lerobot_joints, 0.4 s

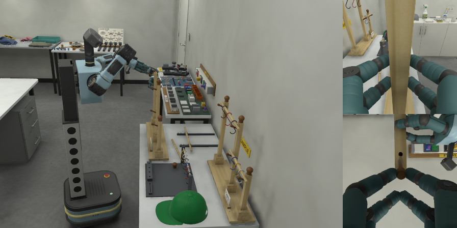R joints 140 6 -101 116 75 -96 27, 447 6 456, 88 -21 -42, 23 97 0, 7, tips 19 -10 131, 19 14 131, -19 6 130, -19 -6 130. L joints 101 31 -122 73 17 65 160, 516 -2 323, -23 -96 -17, -97 23 0, 17, tips 18 16 130, 19 -17 130, -19 -17 130, -19 16 130. Torso joints 704. Base. Camera -102 -2004 1060, 32 85 -42, 94 -33 5
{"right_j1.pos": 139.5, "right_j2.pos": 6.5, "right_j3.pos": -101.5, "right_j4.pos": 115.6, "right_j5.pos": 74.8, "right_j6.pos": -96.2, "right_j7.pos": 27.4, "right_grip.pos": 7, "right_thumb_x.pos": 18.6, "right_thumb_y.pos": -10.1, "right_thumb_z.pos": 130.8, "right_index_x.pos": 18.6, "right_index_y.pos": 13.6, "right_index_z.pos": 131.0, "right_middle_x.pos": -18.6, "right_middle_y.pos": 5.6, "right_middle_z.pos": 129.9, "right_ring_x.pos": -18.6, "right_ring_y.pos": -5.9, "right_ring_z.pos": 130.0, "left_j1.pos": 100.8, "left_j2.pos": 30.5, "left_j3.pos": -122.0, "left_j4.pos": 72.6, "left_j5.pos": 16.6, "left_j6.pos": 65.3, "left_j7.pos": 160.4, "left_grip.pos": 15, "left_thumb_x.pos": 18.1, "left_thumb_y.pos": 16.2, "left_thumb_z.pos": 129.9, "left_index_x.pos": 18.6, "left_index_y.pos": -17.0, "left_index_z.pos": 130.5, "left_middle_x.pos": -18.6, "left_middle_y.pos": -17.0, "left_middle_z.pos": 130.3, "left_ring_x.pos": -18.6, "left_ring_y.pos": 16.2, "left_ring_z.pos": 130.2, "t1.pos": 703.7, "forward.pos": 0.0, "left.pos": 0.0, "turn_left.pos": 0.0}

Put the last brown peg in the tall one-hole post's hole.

{"right_j1.pos": 139.4, "right_j2.pos": 7.4, "right_j3.pos": -102.5, "right_j4.pos": 117.3, "right_j5.pos": 73.7, "right_j6.pos": -94.2, "right_j7.pos": 28.3, "right_grip.pos": 0, "right_thumb_x.pos": 18.6, "right_thumb_y.pos": -2.0, "right_thumb_z.pos": 127.3, "right_index_x.pos": 18.6, "right_index_y.pos": -0.5, "right_index_z.pos": 125.1, "right_middle_x.pos": -18.6, "right_middle_y.pos": -5.2, "right_middle_z.pos": 124.6, "right_ring_x.pos": -18.6, "right_ring_y.pos": 4.7, "right_ring_z.pos": 124.7, "left_j1.pos": 100.6, "left_j2.pos": 30.4, "left_j3.pos": -122.0, "left_j4.pos": 72.3, "left_j5.pos": 16.6, "left_j6.pos": 65.5, "left_j7.pos": 160.4, "left_grip.pos": 2, "left_thumb_x.pos": 18.2, "left_thumb_y.pos": -12.0, "left_thumb_z.pos": 114.7, "left_index_x.pos": 18.6, "left_index_y.pos": 23.9, "left_index_z.pos": 102.9, "left_middle_x.pos": -18.6, "left_middle_y.pos": 22.8, "left_middle_z.pos": 103.7, "left_ring_x.pos": -18.6, "left_ring_y.pos": -23.0, "left_ring_z.pos": 102.9, "t1.pos": 703.8, "forward.pos": 0.0, "left.pos": 0.0, "turn_left.pos": 0.0}
